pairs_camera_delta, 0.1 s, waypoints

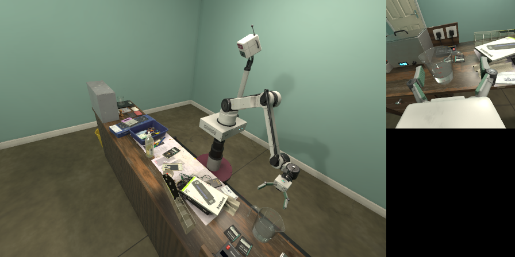R 421 379 876, -76 45 -47, -65 -46 60, 126. Base. Camera 902, 10 -84 -53

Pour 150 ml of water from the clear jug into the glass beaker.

position x=+32 y=+59 z=-2 rotation rx=+0.4 ry=+0.0 rz=-0.8 | base forward=+0 left=+0 turn_left=+0.0
